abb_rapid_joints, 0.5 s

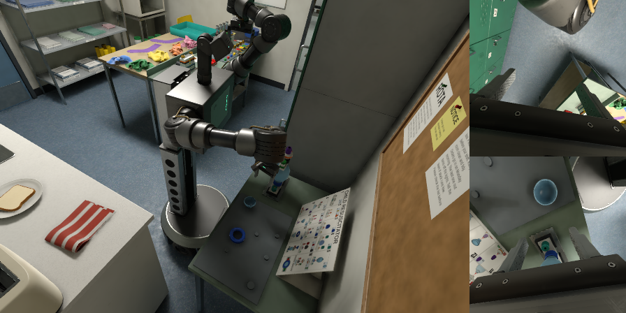R joints 108 11 -117 120 -61 4 125, 423 -99 922, 0 0 -100, -94 34 0, 75. L joints 140 -11 16 126 83 81 -161, 75 380 1362, -6 14 -99, -99 -12 4, 110. Torso joints 729. Base. Camera 484 -893 1807, -19 69 -69, 93 35 9
T_ROB_R: MoveAbsJ [108.0,11.2,-117.3,119.5,-61.1,4.4,124.8], vmax, fine, tool0;
T_ROB_R: g_MoveTo 75.0;
T_ROB_L: MoveAbsJ [140.0,-10.7,15.9,126.4,82.6,80.9,-161.4], vmax, fine, tool0;
T_ROB_L: g_MoveTo 110.0;
Set_torso [729.1];
Set_base [0.0,0.0,0.0];

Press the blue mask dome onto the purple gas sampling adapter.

T_ROB_R: MoveAbsJ [97.1,16.7,-125.3,122.8,-57.9,-11.1,120.4], vmax, fine, tool0;
T_ROB_L: MoveAbsJ [140.0,-10.6,15.9,126.5,82.6,80.8,-161.6], vmax, fine, tool0;
